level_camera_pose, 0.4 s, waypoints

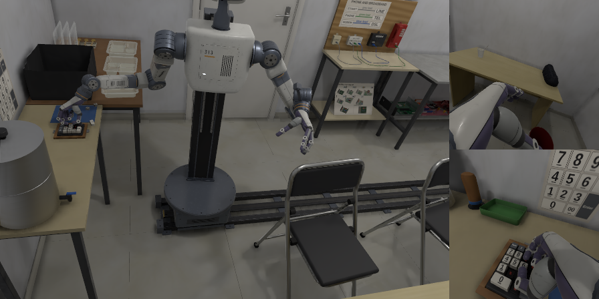R -605 925 1229, 13 87 -47, -97 1 -26, 6, tips 18 32 106, 18 62 108, 6 43 70, -10 42 60, -22 40 54. L 339 680 950, -60 56 -57, -65 7 76, 96, tips 15 12 123, 21 -106 124, 4 -106 125, -13 -107 122, -28 -104 102. Base. Camera 955, 8 62 78, 99 -13 0
R349731557513587453403501474006t500500500i500500500m500500500r500500500l500500500 L585670488440556443435507576096t500500500i500500500m500500500r500500500l500500500 B500500500

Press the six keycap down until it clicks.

R349732557513587453403501474000t499505500i500495500m500500504r500497506l501499505
